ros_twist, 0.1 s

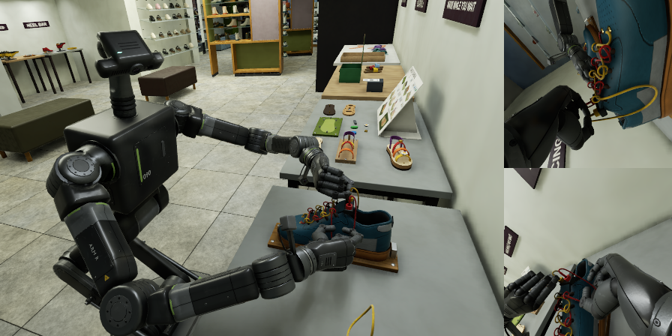R 655 -81 138, 1 98 -18, 100 -1 0, 4, tips 17 33 106, 18 61 108, 7 43 74, -10 41 66, -22 39 60. L 680 14 180, 95 -27 -16, 27 96 -2, 0, tips 16 -39 106, 19 -53 108, 7 -45 62, -10 -42 56, -22 -42 51. Base. Camera 668 -660 607, -31 82 -47, 94 32 -6

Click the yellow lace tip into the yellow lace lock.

right_twist: {linear: {x: 0.000, y: 0.000, z: 0.000}, angular: {x: 0.00, y: 0.00, z: 0.00}}
right_gripper: {position: 0.004}
right_thumb: {thumb_x: 0.000, thumb_y: 0.000, thumb_z: 0.000}
right_index: {index_x: 0.000, index_y: 0.000, index_z: 0.000}
right_middle: {middle_x: 0.000, middle_y: 0.000, middle_z: 0.000}
right_ring: {ring_x: 0.000, ring_y: 0.000, ring_z: 0.000}
right_little: {little_x: 0.000, little_y: 0.000, little_z: 0.000}
left_twist: {linear: {x: 0.001, y: -0.002, z: 0.020}, angular: {x: 0.00, y: 0.00, z: 0.00}}
left_gripper: {position: 0.000}
left_thumb: {thumb_x: 0.000, thumb_y: 0.000, thumb_z: 0.000}
left_index: {index_x: 0.000, index_y: 0.000, index_z: 0.000}
left_middle: {middle_x: 0.000, middle_y: 0.000, middle_z: 0.000}
left_ring: {ring_x: 0.000, ring_y: 0.000, ring_z: 0.000}
left_little: {little_x: 0.000, little_y: 0.000, little_z: 0.000}
cmd_vel: {linear: {x: 0.000, y: 0.000}, angular: {z: 0.00}}
